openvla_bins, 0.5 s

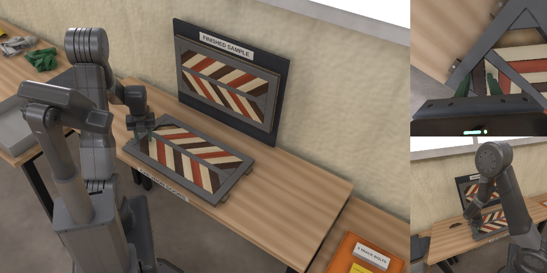R -250 10 1532, 1 71 70, 99 -10 9, 39. Base. Camera 1124, -1 -71 -70

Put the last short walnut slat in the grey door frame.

116 68 148 128 98 98 91 128 128 128
